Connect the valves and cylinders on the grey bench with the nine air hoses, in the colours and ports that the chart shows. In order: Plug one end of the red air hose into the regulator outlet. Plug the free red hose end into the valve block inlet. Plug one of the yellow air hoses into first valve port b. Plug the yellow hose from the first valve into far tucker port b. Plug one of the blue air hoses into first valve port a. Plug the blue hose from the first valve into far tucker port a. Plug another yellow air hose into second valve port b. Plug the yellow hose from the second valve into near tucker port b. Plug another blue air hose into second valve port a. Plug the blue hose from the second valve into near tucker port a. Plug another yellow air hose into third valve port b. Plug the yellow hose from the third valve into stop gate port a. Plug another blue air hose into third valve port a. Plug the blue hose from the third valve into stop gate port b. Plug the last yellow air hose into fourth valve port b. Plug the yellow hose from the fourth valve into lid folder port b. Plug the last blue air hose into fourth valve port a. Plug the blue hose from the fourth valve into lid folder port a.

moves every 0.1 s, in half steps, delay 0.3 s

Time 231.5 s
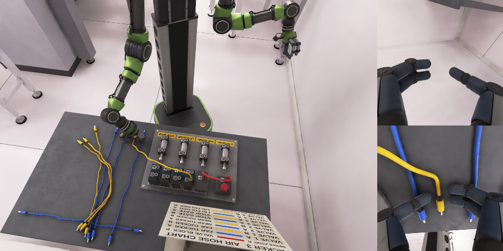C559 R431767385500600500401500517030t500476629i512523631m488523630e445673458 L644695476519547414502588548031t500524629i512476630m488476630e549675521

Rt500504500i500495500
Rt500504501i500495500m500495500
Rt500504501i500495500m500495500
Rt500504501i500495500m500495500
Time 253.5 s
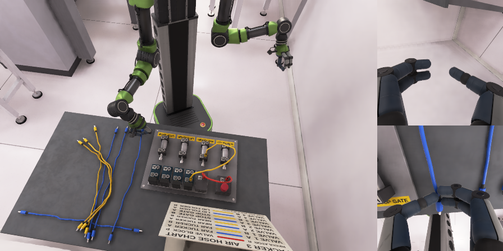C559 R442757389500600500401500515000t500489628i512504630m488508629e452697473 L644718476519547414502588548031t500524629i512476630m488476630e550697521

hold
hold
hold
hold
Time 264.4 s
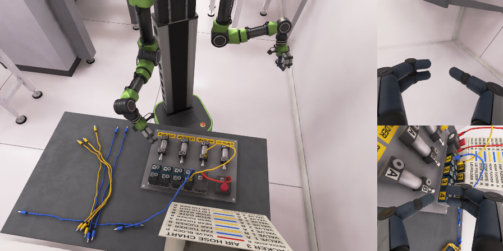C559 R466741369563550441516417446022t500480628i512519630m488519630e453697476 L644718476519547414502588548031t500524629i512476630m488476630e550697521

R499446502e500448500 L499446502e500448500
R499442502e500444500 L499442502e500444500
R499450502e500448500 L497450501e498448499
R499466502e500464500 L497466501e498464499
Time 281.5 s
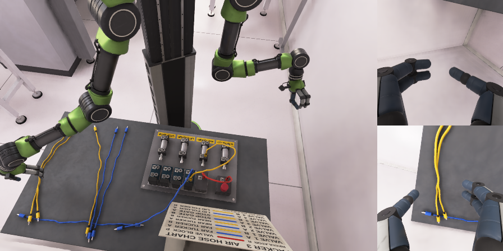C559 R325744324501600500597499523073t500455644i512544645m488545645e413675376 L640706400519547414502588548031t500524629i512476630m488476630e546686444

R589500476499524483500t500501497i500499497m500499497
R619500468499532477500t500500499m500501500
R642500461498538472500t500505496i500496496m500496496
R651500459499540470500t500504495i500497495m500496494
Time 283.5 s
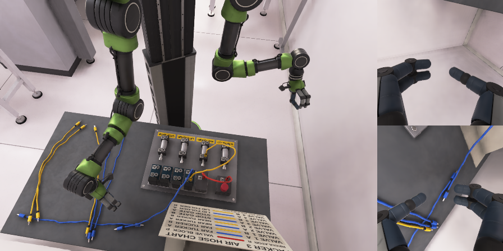C559 R434743295551581470552444436047t500468629i512531631m488531631e443684382 L640706400519547414502588548031t500524629i512476630m488476630e546686444

R621514475531536480500
R588522479528526486500
R552518487519514491500
hold
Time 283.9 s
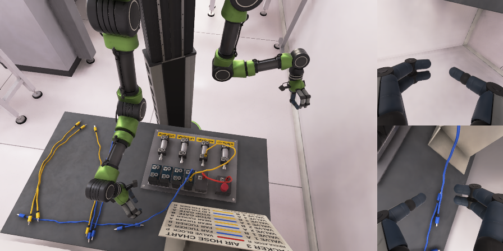C559 R458743290553578467527448419047t500468629i512531631m488531631e446684379 L640707400519547414502588548031t500524629i512476630m488476630e546686444

R507502498
hold
hold
hold
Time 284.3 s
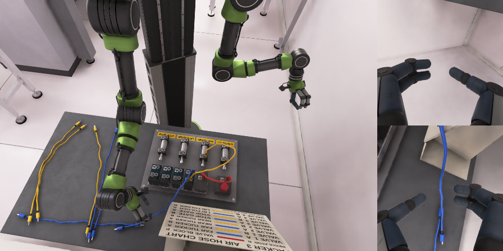C559 R464746289554579471520455413047t500468629i512531631m488531631e447683375 L640707399519547414502588548031t500524629i512476630m488476630e546686444

hold
hold
R500500500
hold
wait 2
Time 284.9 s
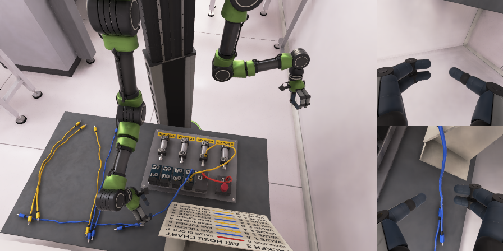C559 R465746288554579471520455413047t500468629i512531631m488531631e447683375 L640706400519547414502588548031t500524629i512476630m488476630e546686444

R510514495
R520530489
R533546483
R537554482
R535554482
R532548485t500504500i500496500m500495499
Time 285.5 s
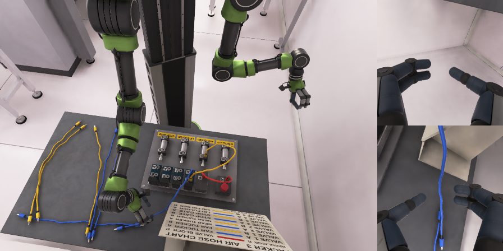C559 R467750287554579471520455413047t500468629i512531631m488531631e447682372 L640706400519547414502588548031t500524629i512476630m488476630e546686444

R522532490t500505500i500495500
Rt500505500i500495500m500495500
Rt500505500i500495500m500495500
Rt500505500i500495500m500495500
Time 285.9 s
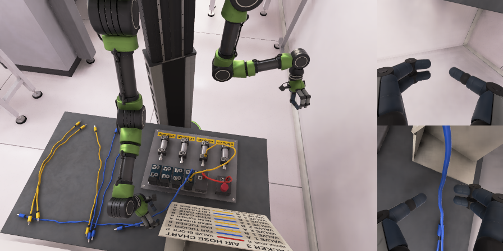C559 R473758284554579471520455413041t500470630i512529631m488528631e448680367 L640707399519547414502588548031t500524629i512476630m488476630e546686444

Rt500502499i500498499m500498499
Rt500502500i500498500m500498500
Rt500502499
Rt500503500i500497500m500497500
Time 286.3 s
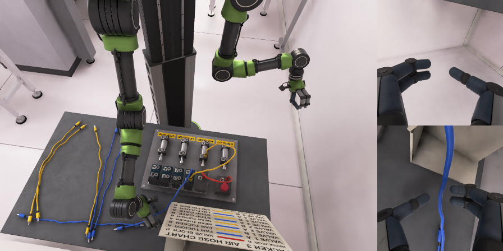C559 R473759284554579471520455413030t500476629i512523630m488523630e449680367 L640706400519547414502588548031t500524629i512476630m488476630e546686444

Rt500511500i500489500m500489500
Rt500501500i500499500m500499500
Rt500503499i500497499m500497499
Rt500505500i500495500m500495500
Rt500504500i500495500m500495500
Rt500504501
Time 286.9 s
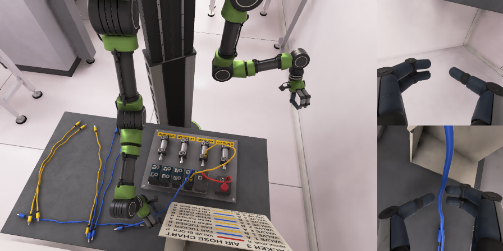C559 R473759284554579471520455413020t500481629i512519630m488518630e449680367 L640706400519547414502588548031t500524629i512476630m488476630e546686444

Rt500501500i500499500m500499500
Rt500503499i500498499m500498499
Rt500501500i500499500m500499500
Rt500503498i500498499m500498499
Rt500504501i500496501m500496501
hold
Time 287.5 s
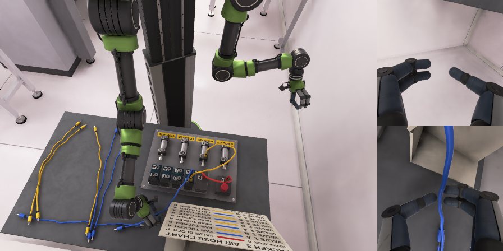C559 R473759284554579471520455413009t500487629i512513630m488512630e449680367 L640706400519547414502588548031t500524629i512476630m488476630e546686444

Ri500496501m500496501
Rt500504500i500495500m500495500
Rt500504500i500495500m500495500
Rt500502499i500499499m500499499
Rt500504498i500497498m500497498
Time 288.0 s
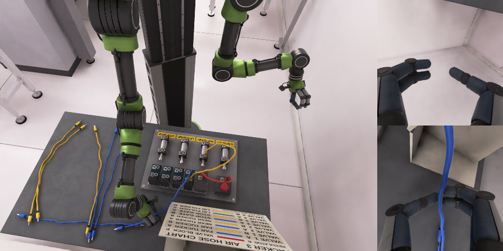C559 R473759284554579471520455413001t500491629i512509631m488509631e449680367 L640706400519547414502588548031t500524629i512476630m488476630e546686444

R497496501t500506496i500496497m500496497
R490480505497502501500i500495498m500495498
R480462511495502503500
R471448518492504504500i500497499
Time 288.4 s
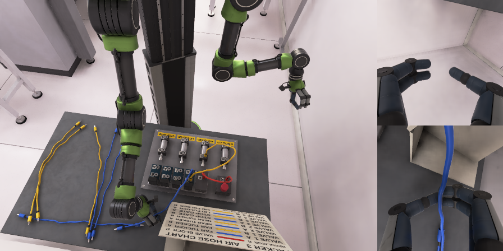C559 R473759284554579471520455413000t500495628i512505630m488505630e448680367 L640706400519547414502588548031t500524629i512476630m488476630e546686444

R466442523492506506500
R460446527492506506500
R454450532493508508500t500504498
R449462536493508508500
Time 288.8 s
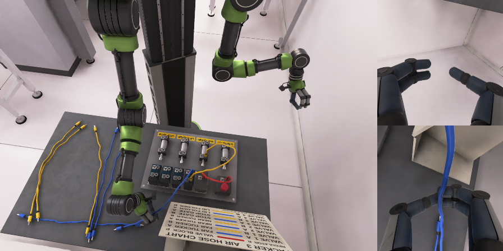C559 R469752285552579467519452414000t500496627i512504629m488504629e448682373 L640706400519547414502588548031t500524629i512476630m488476630e546686444

R447472542497508510500
R445484543499506510500i500497499
R444494545503506511500
R442504545505504512500
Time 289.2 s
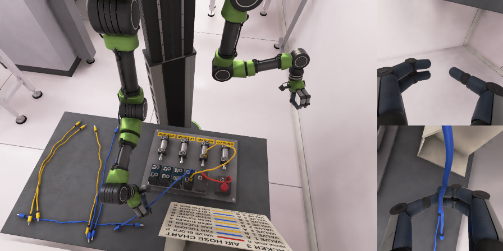C559 R461745291546580462518450415000t500496628i512504629m488504630e447685382 L640707400519547414502588548031t500524629i512476630m488476630e546686444

R444512545508504513500
R443520541510502514500
R446528538515498513500
R448536534517496514500
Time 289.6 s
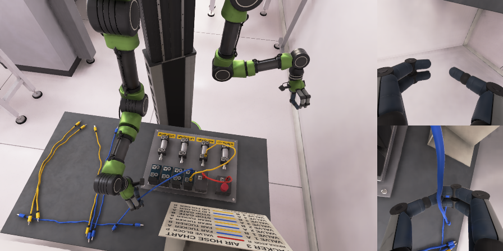C559 R452745298540584463519453414000t500496628i512504630m488504630e447685388 L640706400519547414502588548031t500524629i512476630m488476630e546686444

R453544529520494517500
R459552525523494520500
R466556521524494522500
R474558515524494524500
